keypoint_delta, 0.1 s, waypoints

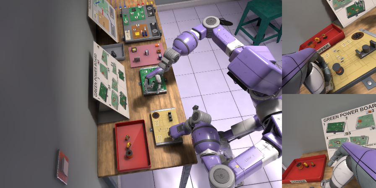R -21 1031 754, -4 64 -76, -100 0 6, 25, tips 15 19 124, 15 74 125, 6 43 74, -10 40 66. L 96 1158 548, 0 100 4, 99 0 12, 0, tips 17 -42 106, 20 -51 107, 6 -44 70, -10 -40 62. Base. Camera 1197, -6 81 58, 100 8 0

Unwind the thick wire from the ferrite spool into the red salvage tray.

R500500500504500500495500501t501500500i500498500m500500499r500500500 L498499482506500501497500500t503488493i502511492m500500496r500500497 B500500500
